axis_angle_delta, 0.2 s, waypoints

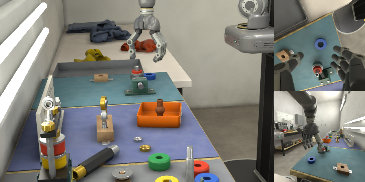R 548 42 962, 4 5 -100, -87 49 -1, 93, tips 0 -64 176, 30 53 178, 0 52 178, -30 52 178. Camera 839 1960 1399, -12 -95 -29, -99 14 -3

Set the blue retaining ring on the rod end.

position: -0.7 -1.1 -2.7; rotation: -0.74 0.52 0.42 3.5; gripper: 8.1; thumb: 0.0 1.1 0.0; index: 0.0 -0.3 0.0; middle: 0.0 -0.2 0.0; ring: 0.0 -0.2 0.0
